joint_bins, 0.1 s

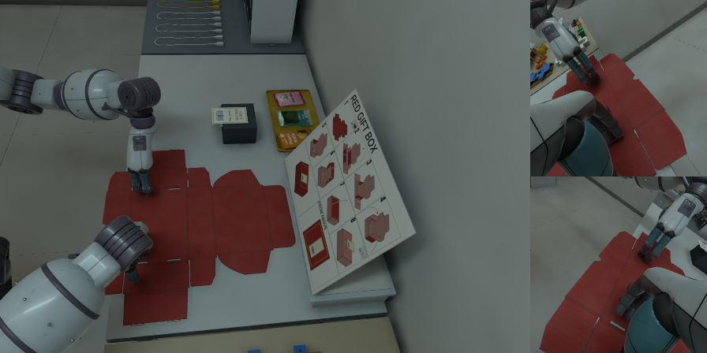R joints 58 40 -45 101 73 -81 -48, 626 -149 30, 0 -16 -99, 0 99 -16, 61, tips 22 17 153, 29 98 155, 6 100 154. L joints 47 26 -25 101 60 -97 -54, 626 137 30, 0 15 -99, -1 99 15, 64, tips 22 -16 153, 30 -101 155, 6 -99 154. Torso joints 491. Base. Camera 816 -627 953, 14 62 -77, 99 -13 8

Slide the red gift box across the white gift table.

128 128 128 128 128 128 128 142 128 128 128 128 128 128 128 128 128 128 128 128 128 128 128 128 134 128 128 128 128 129 128 128 128 128 128 128 128 128
